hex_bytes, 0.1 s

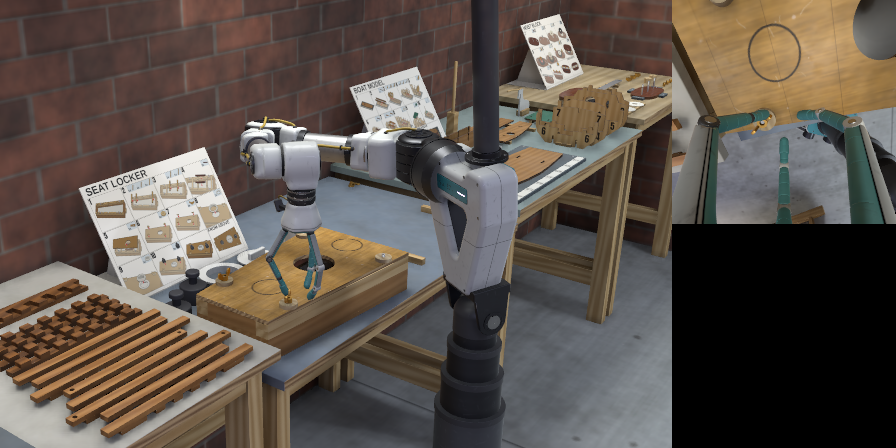R -65 842 1707, 0 100 0, 99 0 15, 48, tips 0 -32 200, 25 15 199, -25 15 199. Base. Camera 971, 0 37 93, 100 -1 0

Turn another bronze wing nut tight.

783832801800806AB8BEB80080D7FE800800800800800800800800800
